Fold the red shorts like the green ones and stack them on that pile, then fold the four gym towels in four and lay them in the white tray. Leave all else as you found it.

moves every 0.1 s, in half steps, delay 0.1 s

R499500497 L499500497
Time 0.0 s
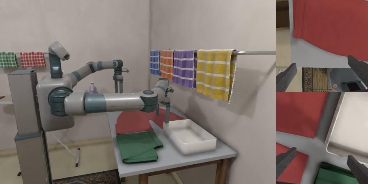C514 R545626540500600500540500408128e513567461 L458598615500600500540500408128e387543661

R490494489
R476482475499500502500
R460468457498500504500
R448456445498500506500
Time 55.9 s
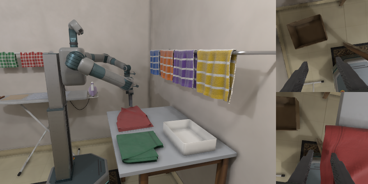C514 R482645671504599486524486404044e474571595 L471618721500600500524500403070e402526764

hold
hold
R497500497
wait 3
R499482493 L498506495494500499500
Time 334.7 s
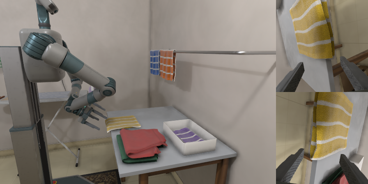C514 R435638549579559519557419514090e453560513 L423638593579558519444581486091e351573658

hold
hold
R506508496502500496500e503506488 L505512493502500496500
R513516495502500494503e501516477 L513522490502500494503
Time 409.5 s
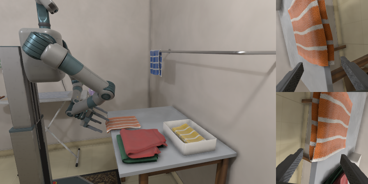C514 R440643547582553520551415513093e452565507 L429646591583553520449585488094e355576652

R540526504502500496503e507520453 L543536501500500496503
R539524506e512516453 L547532507
R541520507e511512455 L550526511
R535516509e509508463 L547520512
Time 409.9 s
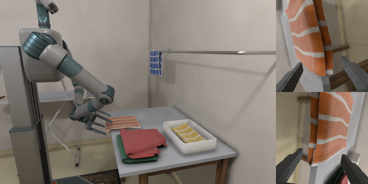C514 R447648548584550520548413512096e452570499 L436652591584550521452587488097e359579648

R529512508500500500497e508506471 L538514512
Re506506476 L523504508
R504500500503500499494 L506494501502500501495
R494494498e502508481 L493484497
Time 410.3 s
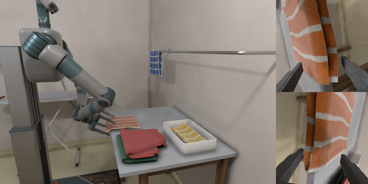C514 R452650549584550520549413512093e452572494 L443655593584550520452587488097e363579648

R491490496501498498494e501508478 L487478494500500500497
R489490495500498500500e499510478 L485476496
R489490495500500500494e500508480 L483474495500500500494
R489490495e497510481 L481476494
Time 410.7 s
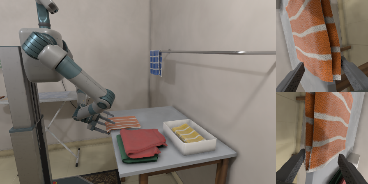C514 R451648549584550520548413512081e452574490 L442651592584550520451587488089e362578649

R491490496500500500494e497510481 L482478492500500500494
R491490496e497510481 L483482493
R491494496500500500494e496510483 L485486496501500498494
Re497506488 L489490495
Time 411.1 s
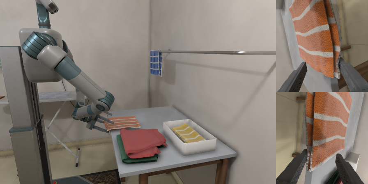C514 R450646549584550520548413512069e451576487 L439647592584550520451586488077e360577650

R497500497501500498494 L494496498501500498494
hold
R498500499500500500494 L499502497500500500494
R498500499500500500500 L499500497
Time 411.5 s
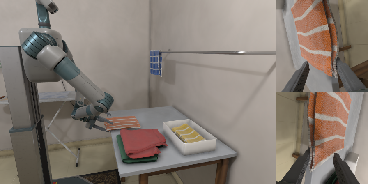C514 R449646549584550520548413512057e450577485 L438646592584550520452587488065e360577651

R498500499500500500494 L499500497500500500494
R499502497
L500500500500500500494
hold
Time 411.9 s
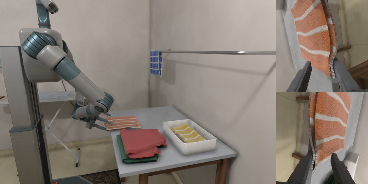C514 R449646549584550520548413512045e450577485 L438646591584550520452587488053e360577651

L498502499500500500497
L499502497
hold
R498502499500500500495 L499500497500500500496
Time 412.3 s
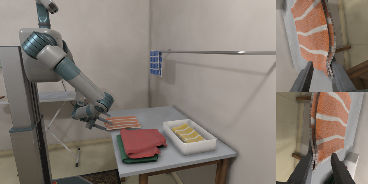C514 R449646549584550520548413512045e450577485 L438646592584550520451587488044e360577651

L499502497
R498504499500500500495e498506488 L497504497502500501495
Re495510481
R497506497502500501494 L494506498500500500494
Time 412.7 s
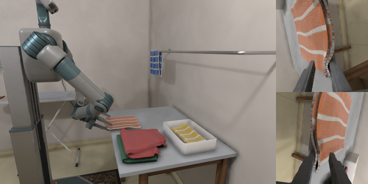C514 R449646549584550520548413512035e450577485 L438646592584550520451587488035e360577651

R494506498e492512479 L494506498
R494508498500500500494e492514479 L494508498500500500494
R494508498e490514478 L494506498
R494510498500498500494e491514481 L495506496500500500494
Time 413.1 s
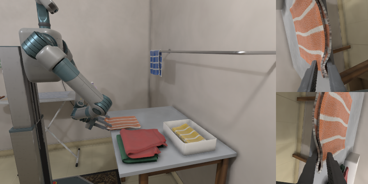C514 R448647549584550520549413512023e448580482 L437647591584550520451587488023e359577650

R494508498e491512481 L494506498
R494508498502500501494e489512480 L494508498500500500494
R494508498e488512482 L494508498
R495506496500500500497e488512482 L495506496500500500497
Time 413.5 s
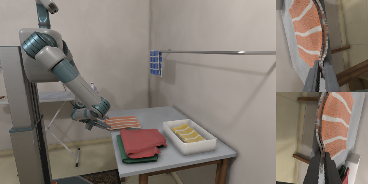C514 R448648549584550521549414512011e445583478 L437648591584550520451587488011e359578650

R497506497e488512482 L495506496
R494504498501498498497e488512482 L495504496500500500497
R496504498e492508488
R497504497500500500500e497504492
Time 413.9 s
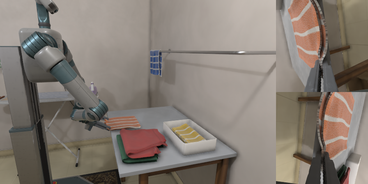C514 R447649548584550520549414512006e443585475 L436649591584550520451587488006e359578650

L498502499
hold
hold
hold
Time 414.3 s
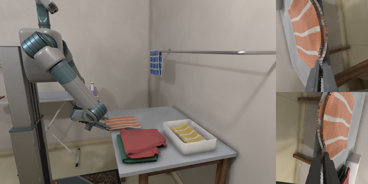C514 R447649548584550521549413512006e442586475 L436649591584550520451586488006e359578650

hold
R503484499501500503500e507496488 L504486500501500503500
R508468501500500504500e517490486 L513468501500500504500
R516450503499500508500 L520452504499500506500
R522444505499500508500 L526444505499500508500
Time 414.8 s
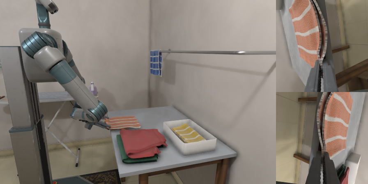C514 R447647548583551521550414512006e442586473 L437647591583551520450586488006e359577651

R532438507499500508500 L534440508499500508500
R538438508497500507500 L541436511498500510500
R547434512496500509500 L549434512498500510500
R555432515497500512500e557448498 L554432512497500512500e546460529
